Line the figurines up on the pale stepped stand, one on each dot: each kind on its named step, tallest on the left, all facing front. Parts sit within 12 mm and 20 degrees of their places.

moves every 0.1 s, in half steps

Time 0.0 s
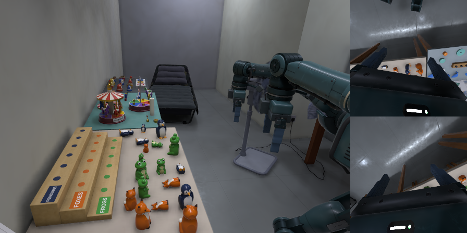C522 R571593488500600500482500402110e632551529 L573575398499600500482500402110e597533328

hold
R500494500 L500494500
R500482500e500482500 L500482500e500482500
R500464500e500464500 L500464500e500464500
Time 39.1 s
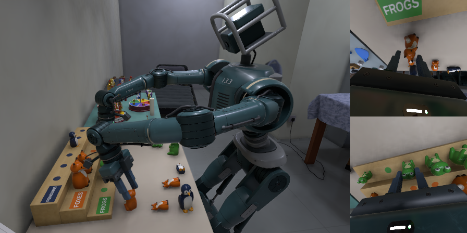C522 R432623462500600500517500402033e480559519 L470625394540591490525500597042e516556372

R500512500 L500520500
R498506500500500500517 L500510500500500500481
hold
R500502500
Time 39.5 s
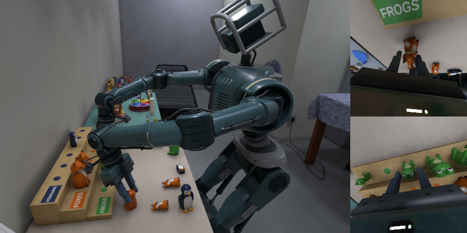C522 R432625461500600500517500402046e480560518 L470628394540591490525500597033e515557372

L500500500
hold
hold
R500498500 L500498500
R500492500 L500490500500500500490
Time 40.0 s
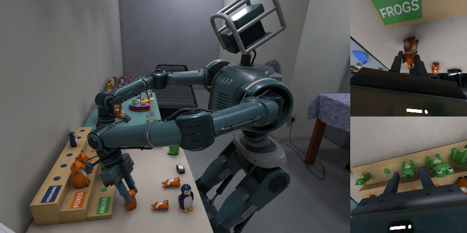C522 R432624462500600500517500402050e480560518 L470627394540591490525500597030e515557372

R500480500 L500476500
R506458499498502500500 L497446504500502502500
R517442497496508499500 L493420507502508502500
R543444490493522497500 L478408518507524505500
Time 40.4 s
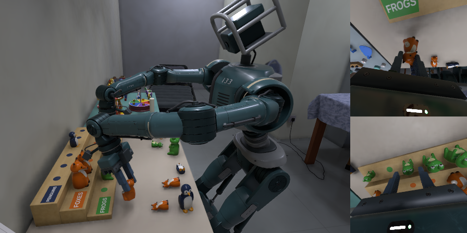C522 R434615461500600498513498401050e479556521 L469615395538592489529499596030e516552372

R566462484489538494500 L461412531513540509500
R583480483485546491500e495480558 L447422545514556511500
R589492482484548489500e497488557 L439436553514568513500
R593498481484548487500e499494549 L434450557511574514500
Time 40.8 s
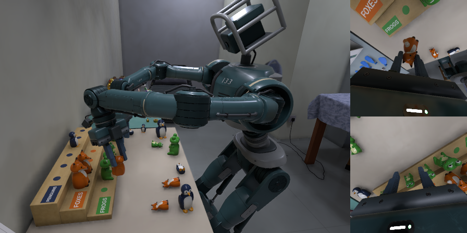C522 R452612457504599487481488403050e479552532 L458600404525596485566495575030e513545378

R594502479484548487500e500500543 L432460558510576514500
R592506479485548485500e501500537 L432470556506576511500
R591510481485548483500 L432476556504578511500
R591512481486548479500 L432482556500578510500
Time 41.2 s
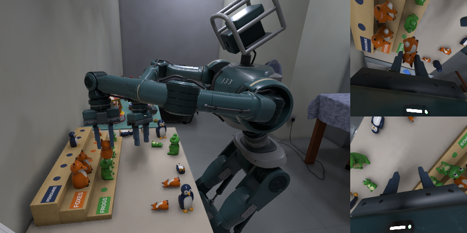C522 R471613453507596474448481417050e479552540 L444594416507598480596499528030e507543389

R589514480486548479500 L432486556496578511500
R592518479486546477500 L432494558492578509500
R589520480488546477500 L432500556488576508500
R589522480488544475500 L432508558484578507500
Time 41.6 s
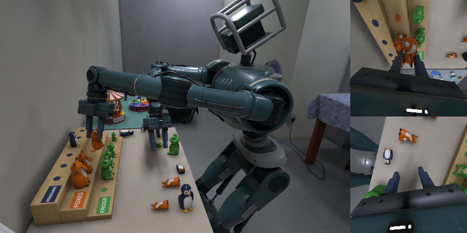C522 R490617449511592462421485440050e479554544 L430593428489596475596505474030e502543402

R587524482488542475500 L434516557482576507500
R583530483491540474500 L437532553481572504500
R574534484490536476500 L444548546481562504500
R558536487494528480500e500532490 L464558530485540503500
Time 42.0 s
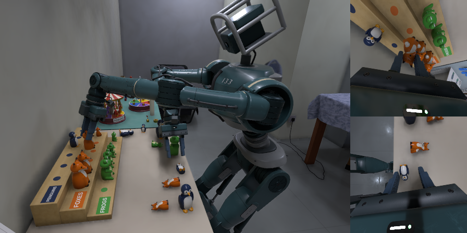C522 R506624446515586452407496464050e479560543 L418600439473592472574501432030e499548417

R540534491494518487500e499524494 L485554513494516501500
R522524494498510491500e501520494 L496538501
R508514500e500512500 L500522498
R500502500500502500500 L500504500
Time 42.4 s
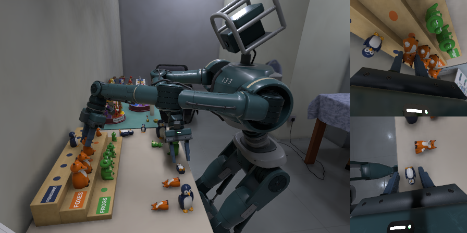C522 R510628445516585449405500470050e479564542 L417607439472591471571500430030e498552419

L502506500500500500500
hold
R498500500
hold
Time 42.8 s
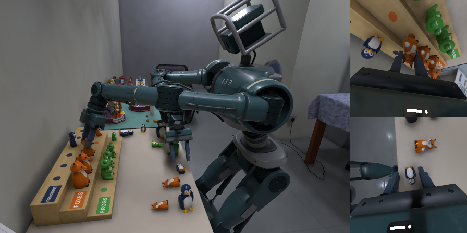C522 R510628445516585449404500471050e479564542 L417607439471591471571500430030e498553419

hold
hold
R500502500
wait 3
R500508500 L500506500
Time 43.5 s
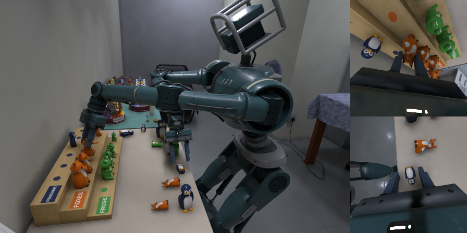C522 R510629445516585449404500471050e479564542 L417607439472591471571500430030e498553419

R500520502 L500514500
R500532502 L500522502500502500500
R500536500 L500524502
R500534500 L500524500
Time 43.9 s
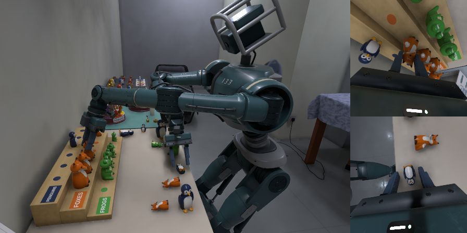C522 R510634445516585449404500471050e479568541 L416611440471591471571500429030e498555419

R500528500 L500520500
R500518500 L500512500
R500510500500500500475 L500506500500500500517
L500502500
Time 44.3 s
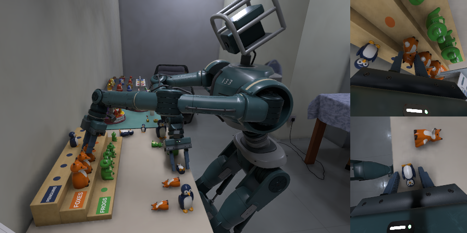C522 R510638445516585449404500470046e479571541 L416614439471591471571500429032e498556419

hold
hold
hold
hold
R500498500500500500492 L500498500
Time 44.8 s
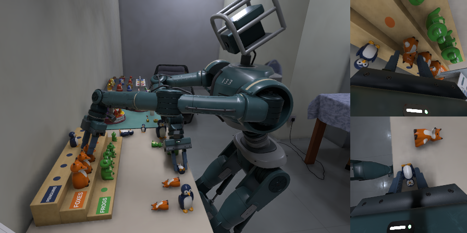C522 R510638445516585449404500471032e479571541 L416614439471591471571500429047e498556419

R500490500 L500490500
R498476500500500502500 L500476500
R483452503500496508500 L502446500
R466432508501492515500e496438509 L507422495502494500500
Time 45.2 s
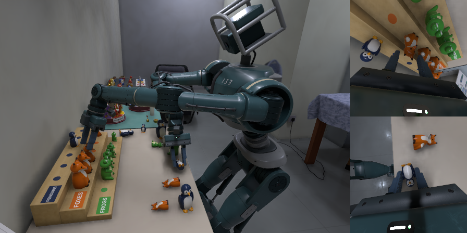C522 R507631445513585450405497469032e479568542 L417607440471591471571500429047e498553419

R438426515503484527500 L528422481510472500500
R415434520505480538500 L553442467520450500492
R398444523508476544500 L570468454525434499500
R391452526511474547500 L577488452527428497500
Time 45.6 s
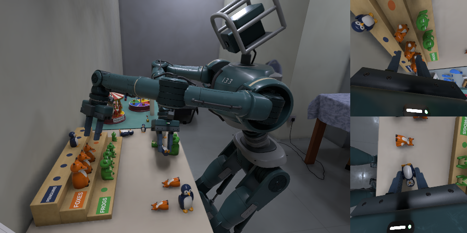C522 R490618450497589454415474454032e479553546 L428596432481595476591508460039e501544406

R387458527513472549500 L581502450523422494500e529486414
R385462527515472550500e510452514 L581510450522422492500
R383466528517472550500e509458506 L581514450518422491500
R381470528521470549500e507466503 L581518448514420490500
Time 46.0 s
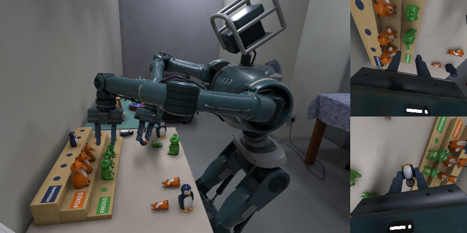C522 R465610455474589461440454435032e481543549 L444598422496599484599506515039e507543389

R381474528523470549500e506474499 L581522450510420488500
R381474528523472549500e505478497 L580526452509422485500
R381474528525472548500e503480493 L581528450505422485500
R381478528530474546500e502486490 L579530450501422484500
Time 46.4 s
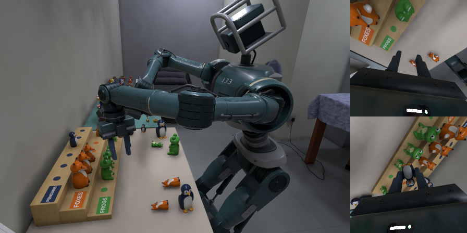C522 R444605461455583468467451419032e482538548 L458602413510599491580497560039e515545375

R378482530532474547500e499490482 L579536450499420484500
R378484530534474547500 L578538452496422481500
R378488530536476546500 L580542452492422478500
R381494528536478544500 L578548452490426478500
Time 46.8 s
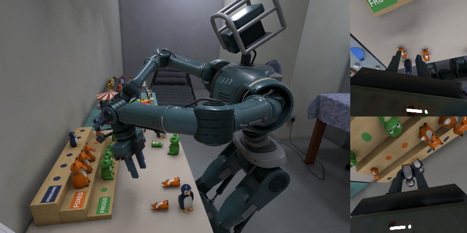C522 R415602468432570478500470404032e482537544 L477612401528596500528492596039e524549364

R383500526538480544500 L574556453488430479500
R389506526537480542500 L567562458488436479500
R413520520530486532500 L550562471489452484500e524518482
R440530513521492520500 L530554481492470488500
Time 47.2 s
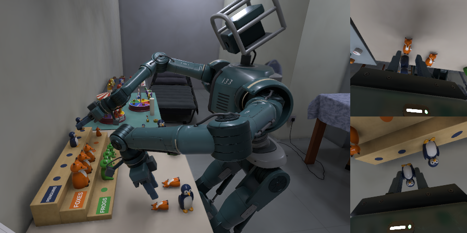C522 R394604472418555485516497401032e480543537 L489624394539592506488499599039e532554357

R473526505510496510500 L514534490
R491514502 L505518495498496498500
R502508500
hold
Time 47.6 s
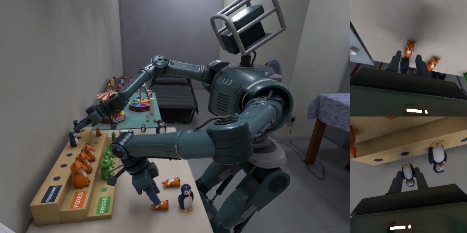C522 R392606473416553485518500402032e479546535 L490628393540591506484500599039e532555357

hold
R500500500 L500500500
R500502500 L500502500
R500508500 L500510502
R500514500 L500520502
R500522500 L500530500
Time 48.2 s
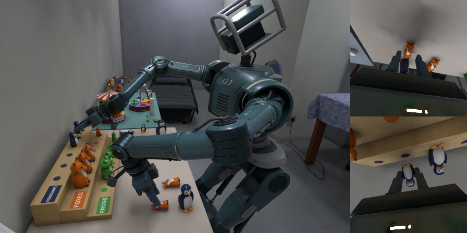C522 R392608473416553485518500402032e479547535 L490630393540591506484500599039e532556357

R500528500 L502536500500498500500
R502526500e497512493 L502534502
R502520498e498508491 L502528500
R502514498 L500518500
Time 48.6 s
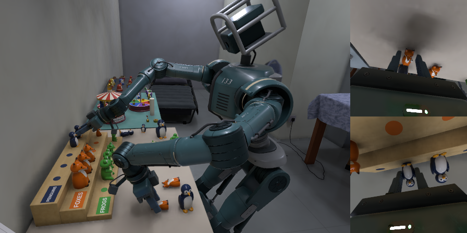C522 R392613473416553485518500402032e479550534 L490636393540591507483500599039e531559358

R500508500500500500517 L500510500500500500476
hold
hold
R500500500
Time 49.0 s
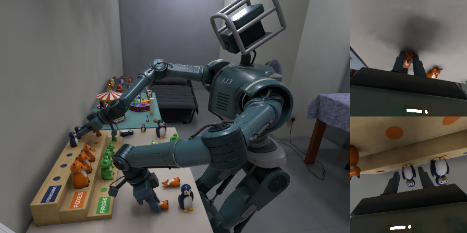C522 R392614473416553485518500402049e479551534 L490638393540591507483500599023e531559358

hold
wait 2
R500492500 L500490500500500500490
R500480500 L498476502500500502500
R500456500 L488450510499500506500
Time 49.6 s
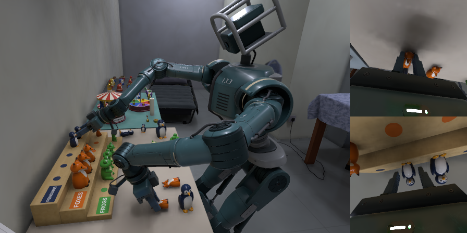C522 R392612473416553485518500402049e479550534 L490635393540591507483500599022e531558358

R505442505500500498500 L477430524498500512500
R525448529503496493500e509462551 L457424545497500524500
R549470554507492487500e513464580 L441430562496500534500
R562490571507488483500e520468596 L429440574492500539500
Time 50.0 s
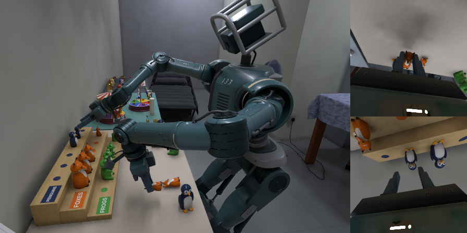C522 R397603478419557484520501402049e481542543 L482621401525597504483500599022e530552359

R567502574508488481500e525482601 L422446579492500541500
R569512576508488481500e530492599 L419454582494500544500
R569516576508488481500e534492590 L416458586493500546500
R569520576508486481500e538504591 L416462586493500548500
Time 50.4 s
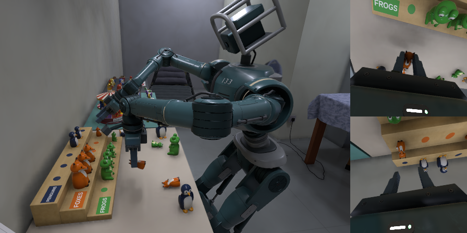C522 R412604494429568481529503404049e487539563 L466611418494600499483500599022e522545367

R569524576508486481500e542510588 L416464586493500548500
R567528576506488481500e544514580 L414468587493500548500
R566532572506488481500e548522578 L414472589491500549500
R564536571505486483500e549526573 L411474591491500549500
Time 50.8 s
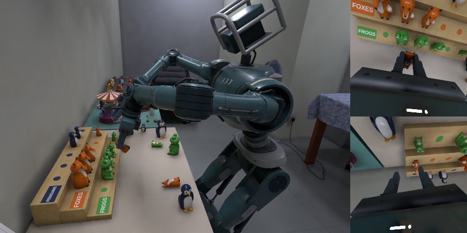C522 R426609509440577478538503408049e496542580 L448604437461592493483500598022e512541380

R562542569505486485500e550532567 L412476589491500549500
R556546560503488486500e546538556 L410480589493500549500
R549554552503490486500 L410486589492500551500
R532552537502494490500 L409492591490500551500
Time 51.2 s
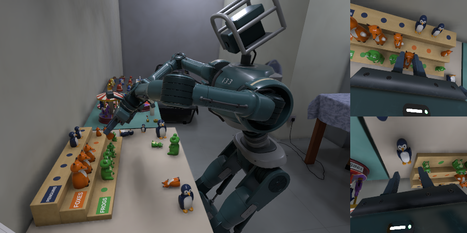C522 R437619521451583475547501411049e506549593 L430600456432572488483500598022e503541399

R519544520501496494500 L412500589490500551500
R507528507 L415516583491500547500
R503514505 L427532572492500541500e486562605
L454546546495500527500e493558578
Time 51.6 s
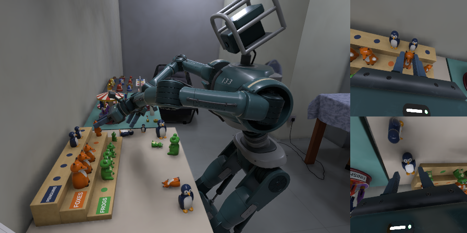C522 R440625524453585474548500412049e507551594 L413602474413546484482500598022e498551422

R500500500 L480550519e499546538
L494538499e500526512
L499522496500500500500
hold
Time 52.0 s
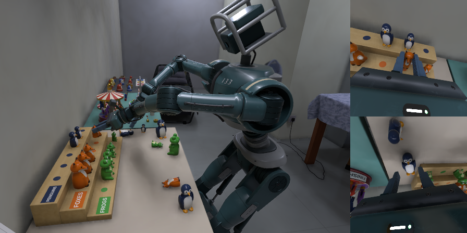C522 R440625524453585474548500412049e507551594 L410609476410541484483500598022e498557427

hold
hold
hold
hold
R500512500 L500508500
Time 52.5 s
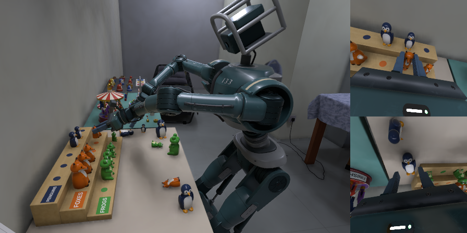C522 R440625524453585474548500412049e507551594 L410610476410541484483500598022e498558427

R500526500 L500514500
R500540500 L500524500
R500546498500502500500 L500528500
R502544498 L500526500
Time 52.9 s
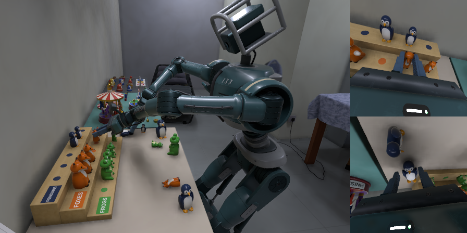C522 R440634524453585475547500412049e505554593 L410615476410541484483500598022e498561428

R500536500e494526497 L500520500
R500522500e498520500 L500514498
R500510502500500500470e500510500 L500506500500500500517
R500502500e500502500 L500502500
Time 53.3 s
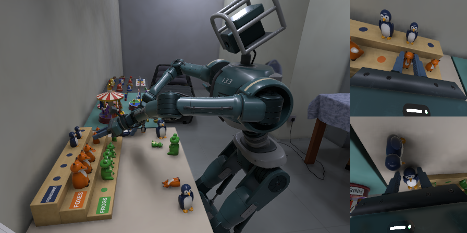C522 R440638524453585475547500412040e504557592 L410617476410541484483500598028e498562428

hold
hold
hold
hold
L500498498
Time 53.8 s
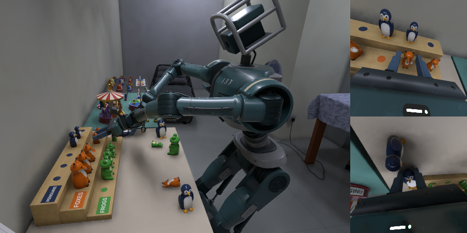C522 R440638524453585475547500412029e504558592 L410617476410541484483500598039e498563428

L500490500
L500476498498500500500
L512454492491506492500
L525440485481512482500
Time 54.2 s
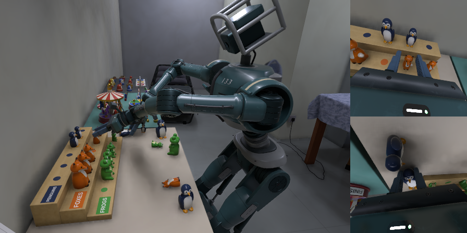C522 R440638524453585475547500412029e504558592 L412611475411543485485505599039e498559426

L542450473468522467500
L558474464457532457504
L565490458454538453500
R500498500 L567496458456542451500
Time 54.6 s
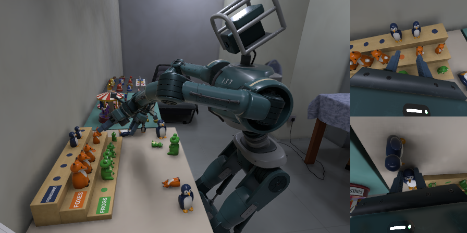C522 R440638524453585475547500412029e504558592 L424605467424564487513534593043e500544415

R500490500 L565500459460546452500
R500476500 L562502461464548454500e519458453
R499446496498504500500 L563506459468552455500e519466455
R494420491496510499500 L562506461470554456500
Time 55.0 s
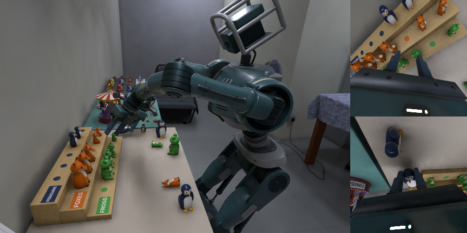C522 R440632524453585475547499412029e505555593 L435606460442581491550544574043e504535404

R488408477489522496500 L562508461475556459500
R483408462481536494500 L562508461479556459500
R477412449473548495500 L563510459481558460500
R472420442469556494500 L562510461485562460500
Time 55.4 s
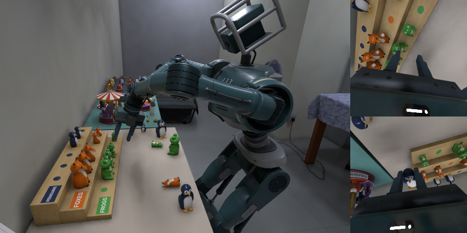C522 R436611515449583476519483403029e503550591 L450608451468595496589531534043e507533394

R467430437463562493500 L564512461489566459500
R468440435461562492500e460478452 L565512459495566460500
R468448433458564494500 L565514459499566461500
R468450433458564494500 L565514459503568462500
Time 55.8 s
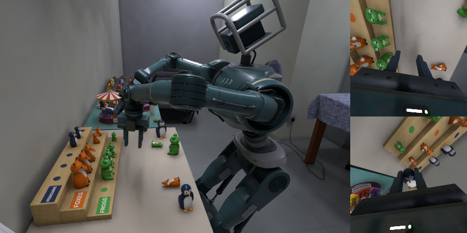C522 R429599502443579478475457413029e495546581 L463610443496600502599504488043e511538384

R466456432456562494500 L567516460509568463500
R466462432454562495500 L567518458513568464500
R468464433452562495500 L567518458519568465500
R468466431450562495500 L567520458523568464500
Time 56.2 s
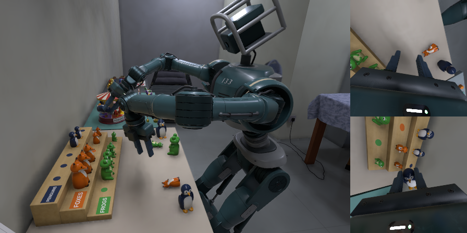C522 R422591488436574479442436450029e488546569 L477614434524597508580485442043e514545376

R468470431450560496500 L567522460529566465500
R468472431450558496500 L567526460533564468500e515538474
R468476433448556496500 L565530459536560470500
R468476431446556496500 L562534461538556471500
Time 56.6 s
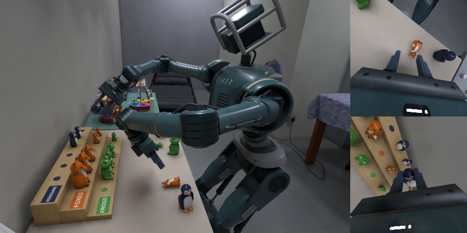C522 R415585473430569481429429503029e482548555 L491619425551585513543488410043e518554370

R467482430445556498500 L551536469533546476500
R467482430443556497500e486512424 L537536479526532483500
R468486433443554497500 L521528488514516490500
R468486431442552497500 L509516494507506497500
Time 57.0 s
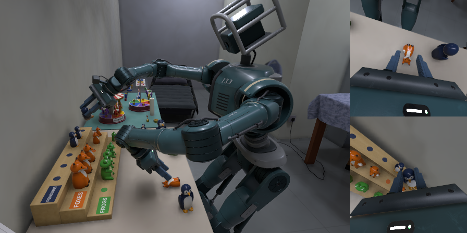C522 R409582461425564482437440550029e479551539 L497625421562577515524499403043e519562368

R469494429439552499500 L500506498502502500500
R468498431439550499500
R468506431439550499500
R468516433441548499500 L500500500
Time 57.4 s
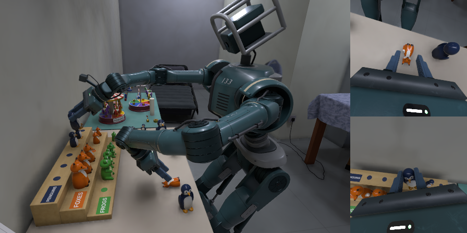C522 R402582444419557484466477591029e479557522 L497626421562577515523500403043e520562368

R474540442449538500500
R480562457461528501500e519534445
R488568477477516502500e514524472
R496558491
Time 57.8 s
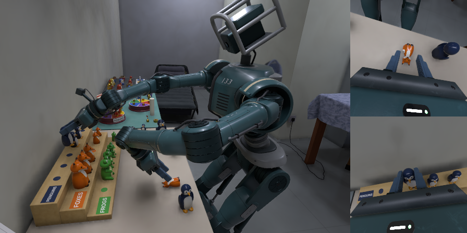C522 R398593436416553485483500599029e483563509 L497626421562577515523500403043e520562368

R500538500
R500520502
hold
hold
